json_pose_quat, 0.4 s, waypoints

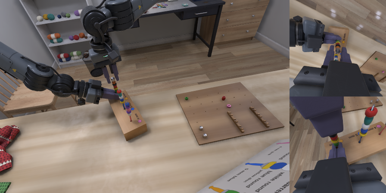R 158 -7 72, 6 85 -52, 100 -7 0, 5. L 159 -3 168, 0 0 -100, -10 100 0, 23. Base. Camera 648 17 512, -70 14 -70, 29 95 -10
{"right": {"position": [0.158, -0.007, 0.072], "rotation": [0.333, -0.638, -0.593, -0.361], "gripper": 0.005}, "left": {"position": [0.159, -0.003, 0.168], "rotation": [0.002, 0.048, -0.999, 0.002], "gripper": 0.023}, "base": [0.000, 0.000, 0.000]}

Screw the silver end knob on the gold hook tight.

{"right": {"position": [0.157, -0.007, 0.073], "rotation": [0.331, -0.639, -0.594, -0.358], "gripper": 0.000}, "left": {"position": [0.158, -0.003, 0.168], "rotation": [0.002, 0.473, -0.881, 0.003]}}
